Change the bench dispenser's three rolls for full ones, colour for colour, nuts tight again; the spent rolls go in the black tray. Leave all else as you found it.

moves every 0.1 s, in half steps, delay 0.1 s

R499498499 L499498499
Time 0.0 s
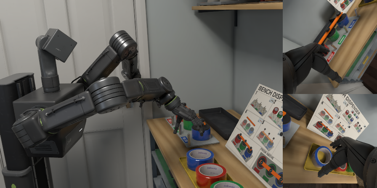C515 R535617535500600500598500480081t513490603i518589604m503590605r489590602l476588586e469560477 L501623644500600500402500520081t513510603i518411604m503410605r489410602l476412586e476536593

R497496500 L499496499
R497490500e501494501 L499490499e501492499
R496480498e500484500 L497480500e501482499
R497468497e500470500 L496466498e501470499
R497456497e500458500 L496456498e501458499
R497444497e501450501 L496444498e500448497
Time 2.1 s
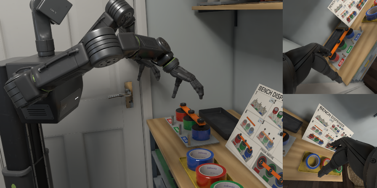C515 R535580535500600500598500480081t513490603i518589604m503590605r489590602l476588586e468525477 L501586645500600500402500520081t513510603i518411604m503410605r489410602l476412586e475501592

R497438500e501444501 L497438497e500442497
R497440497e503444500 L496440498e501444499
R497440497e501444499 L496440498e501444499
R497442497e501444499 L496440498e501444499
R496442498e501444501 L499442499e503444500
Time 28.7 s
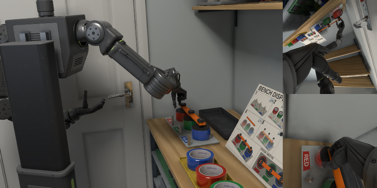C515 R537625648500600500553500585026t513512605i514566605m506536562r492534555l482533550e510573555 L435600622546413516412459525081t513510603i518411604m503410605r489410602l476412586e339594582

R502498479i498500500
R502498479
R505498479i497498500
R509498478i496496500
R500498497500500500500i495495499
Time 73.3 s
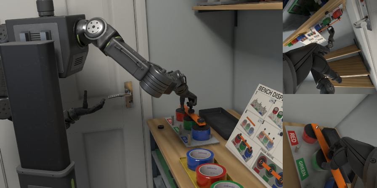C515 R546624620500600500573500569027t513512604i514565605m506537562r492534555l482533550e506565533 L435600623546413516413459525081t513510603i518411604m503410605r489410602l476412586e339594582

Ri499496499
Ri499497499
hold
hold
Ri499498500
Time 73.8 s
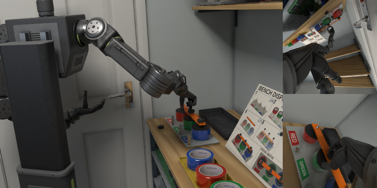C515 R546624620500600500573500569027t513512604i513565605m506537562r492534555l482533550e506565533 L435600623546413516413459525081t513510603i518411604m503410605r489410602l476412586e339594582

hold
R500498497t500502500i500497500
R506500503t500507499i500492499r500500499l500500499
R513500505t500513498i501487498m500500497r500500497l500500498
R521500502t500501500i500499500m500500501r500499500l500500501
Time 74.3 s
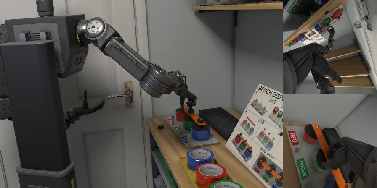C515 R546624620500600500573500569025t513514604i513565605m506537562r492534555l482533550e507565534 L435600622546413516413459525081t513510603i518411604m503410605r489410602l476412586e339594582

R524500497t500496501r500500501l500500501
R524500494i499505500
R519498497
Rt500499500i500501500
hold
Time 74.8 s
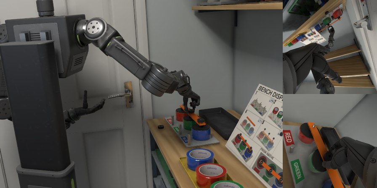C515 R550624620500600500573500568024t513514605i512565605m506537563r492534555l482533550e508564535 L435600622546413516413459525081t513510603i518411604m503410605r489410602l476412586e339594582

hold
Rt500506500i500495500
Rt500511500i500490500
Rt500504500i500497500
Rt501507499i501494499m500500498r500500499l500500499
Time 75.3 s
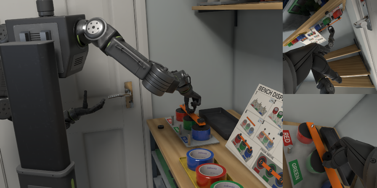C515 R551624621500600500573500568018t513518605i513561605m506537563r492534555l482533550e509564535 L435600622546413516413459525081t513510603i518411604m503410605r489410602l476412586e339594582

Rt501512496i501490497m500500497r500500497l501500498
Rt501514496i501488497
R499498501500496500500t501514497m500500497l501500498
R497496500500488500500t501509499i501494499m500500497r500500498l500500498
R499494499500480500500t501507499i501496499r500500498l500500498
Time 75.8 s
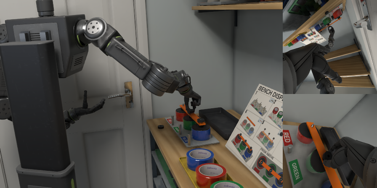C515 R551624620500600500573500569015t512520604i513557605m506537559r492534553l483533548e509564535 L435600622546413516413459525081t513510603i518411604m503410605r489410602l476412586e339594582

R499490499500472500500m500500497r500500498l500500498
R500490500500468500500r500500498
R499488501500470500500m500500498r500501498l500501498
R499490501500474500500
R499492501500480500500t500509498i500493499
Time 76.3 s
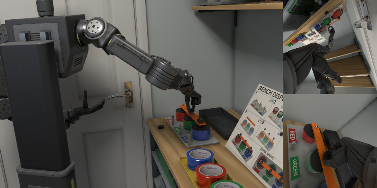C515 R551623620500600500560500580016t513520605i513558605m506537555r492534550l482533545e512558534 L435600622546413516413459525081t513510603i518411604m503410605r489410602l476412586e339594582

Rt500511498i501491499m500501499r500501499l500501499
R499496501500492500500t500507498i501495499
Rt500509498i501494499
Rt501508499i501495499m500500499
Ri500495499
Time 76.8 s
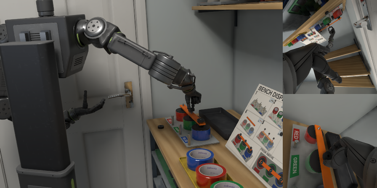C515 R551622620500600500553500585016t512519604i513558605m506538554r492535548l482535544e515554534 L435600622546413516413459525081t513510603i518411604m503410605r489410602l476412586e339594582

Rm500499500
Rm500500501
R496488498
R494466497
R479458484500504500500
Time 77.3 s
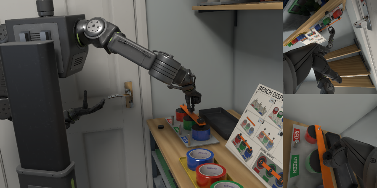C515 R551622620500600500553500585016t513520605i513558605m506537554r492535548l482535544e515554534 L435600622546413516413459525081t513510603i518411604m503410605r489410602l476412586e339594582

R451474458500510500500
R422498433500514500500t500507498i501493498
R404522417500518500500t500509498i501491498e407538417
R398536409500520500500t500510497i501490497m500500499e392542418
R395546409500522500500t501512497i502489497r499501499e382540422
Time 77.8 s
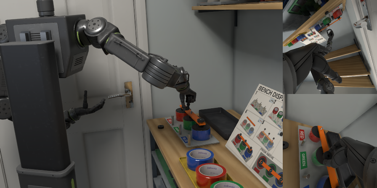C515 R542619613500600500557500582015t512520605i513559605m506538555r492535548l482535544e507556525 L435600622546412516413459525081t513510603i518411604m503410605r489410602l476412586e339594582

R399554414500520500500t501513497i502487497m500500498l500500499
R404566420500520500500t501515496i502486497
R418578432500516500500t502515496
R440590452t501510498i501491498r500500499
R463590472t501506499i501494499
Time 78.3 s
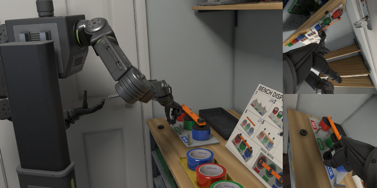C515 R524630597500600501568500574015t512521604i513558605m506538553r491536547l482535543e484564512 L435599622546412516412459525081t513510603i518411604m503410605r489410602l476412586e339594582

R482580489m500500501r500500501l501500501
R492566497t501508498i501493498r500500501
R497548500t502510498i501491498
R497532500t502511497i501489497r500500499
Rt501506499i500494499m500500499l500500499
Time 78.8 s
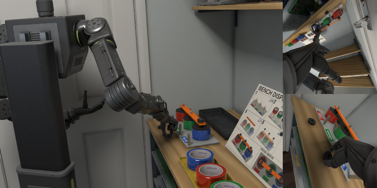C515 R520645593500600500569500572015t512520604i513559605m506538554r491536548l482535544e476570514 L435600622546413516413459525081t513510603i518411604m503410605r489410602l476412586e339594582

Ri501494499m499500500
Rm500500501r500500501l500500501
hold
hold
Rt500504499i500496499l501500500
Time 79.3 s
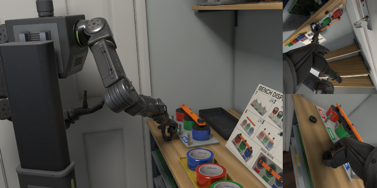C515 R519647593500600500569500572016t513520604i513559605m506538554r491536548l482535544e475571514 L435600622546413516413459525081t513510603i518411604m503410605r489410602l476412586e339594582

R500496500t500501500i500499500m500500499r500500499l500500499
Rt500499500i500501500
R499494501t500498500i500502500
Rt500498500i500502500
R499490501t500501500i500499500
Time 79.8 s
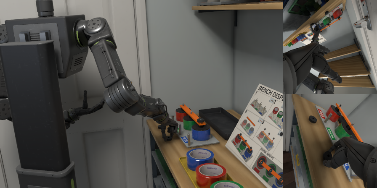C515 R520646593500600500569500572018t512518605i513561605m506538553r491536548l481535543e476571514 L435600622546412516413459525081t513510603i518411604m503410605r489410602l476412586e339594582

R497468500t500495500i500505500m500499503r500500501l500500501
R500440500t500494500m500500505l500500503
R513408499i500505500r500497504l500499503
R531390498500504500500m499500505r500499503l501497503
R561392498500516500500i500501500m499499504l501498503
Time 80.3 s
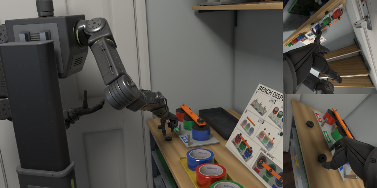C515 R521637593500600500569500572026t512513605i513566605m506537558r491534550l481534546e477568512 L435600622546412516412459525081t513510603i518411604m503410605r489410602l476412586e339594582

R589406499500530500500r500500502l501499503
R610424499500540500500m500500502e550492519
R618438498500542500500r500500502
R611452496499538499500r500500502l500500501
R592468497499530499500
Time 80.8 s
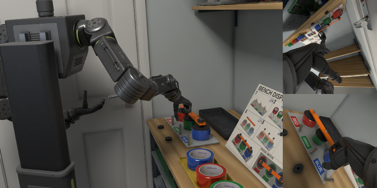C515 R538621592499600500582500557027t512512605i513566605m505537562r491534553l482532549e485562512 L435600622546413516413459525081t513510603i518411604m503410605r489410602l476412586e339594582

R560488497499520499500r500500502
R531504498
R510510499r500500501
R503508500
hold
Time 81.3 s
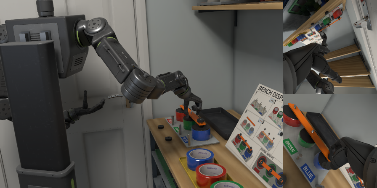C515 R548620592500600500588500548027t512512605i513566605m505537562r492534555l482532550e490564516 L435600622546413516413459525081t513510603i518411604m503410605r489410602l476412586e339594582

hold
hold
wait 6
R497502500
R497508500
R497512500
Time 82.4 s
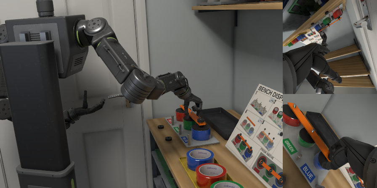C515 R548621592500600500588500548027t512512605i513566605m505537562r492534555l482532550e490564516 L435600622546413516413459525081t513510603i518411604m503410605r489410602l476412586e339594582

R499514501
R499514501
R499516501
R497516500
R497512497
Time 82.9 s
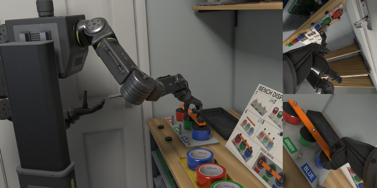C515 R548623592500600500588500548027t512512605i513566605m505537562r492534555l482532550e490565517 L435600622546413516413459525081t513510603i518411604m503410605r489410602l476412586e339594582

R498506491
R498502489
R498500486
R496500484
R496500484
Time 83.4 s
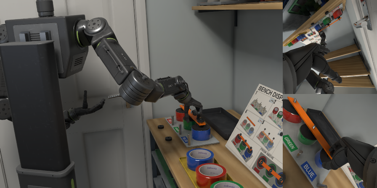C515 R548625590500600500588500548027t512512605i513566605m505537562r492534555l482532550e489566516 L435600622546413516413459525081t513510603i518411604m503410605r489410602l476412586e339594582

R494500484
R494500484
R492500483500502500500
R492498480i498497500
R491498478
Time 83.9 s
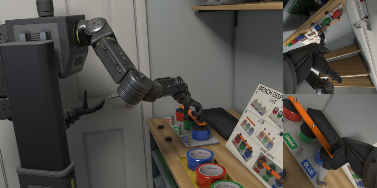C515 R547625588500600500588500548029t512512605i515570606m505537562r492534555l482532550e487564515 L435600623546413516412459525081t513510603i518411604m503410605r489410602l476412586e339594582

R495500477i497495500
R499498499500500500500i496493499
Ri496493499
Ri496497499
Ri496500499
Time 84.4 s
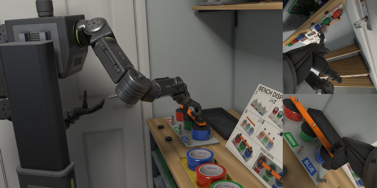C515 R546625587500600501587500548025t512512605i514563605m505537562r492534555l482532550e486564514 L434600622546412516412459525081t513510603i518411604m503410605r489410602l476412586e339594582

Ri496502500
Ri496504500
Ri497505500
Ri498506500
R497498500i498507500
R493496504i498508501
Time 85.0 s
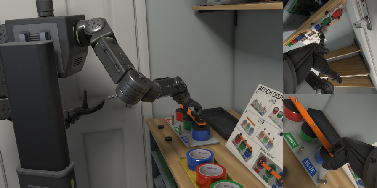C515 R546625588500600500588500548024t512512605i512561605m505537562r492534555l482532550e486564514 L435600622546412516412459525081t513510603i518411604m503410605r489410602l476412586e339594582

Ri498509501
Ri499509500
R497498503
Ri500507500
hold
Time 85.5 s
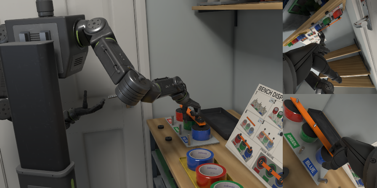C515 R545624588500600500588500548027t512512605i511567605m505537562r492534555l482532550e486565514 L435600622546412516412459525081t513510603i518411604m503410605r489410602l476412586e339594582

Ri500505500
hold
R504500499
R509500498i500503500
R513500496
R513500493
R510500491
